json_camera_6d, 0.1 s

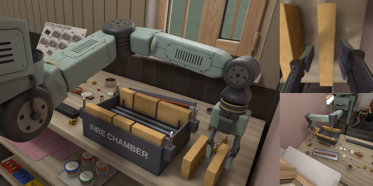R 223 175 600, -6 91 40, 81 28 -51, 42. Base. Camera 463, 6 -91 -41
{"arm": {"position": [0.223, 0.175, 0.600], "rotation": [0.579, -0.297, 0.759, 0.813, 0.280, -0.511], "gripper": 0.042}, "base": [0.000, 0.000, 0.000]}

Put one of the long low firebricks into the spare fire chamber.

{"arm": {"position": [0.222, 0.181, 0.601], "rotation": [0.580, -0.304, 0.756, 0.813, 0.279, -0.511], "gripper": 0.042}, "base": [0.000, 0.000, 0.000]}
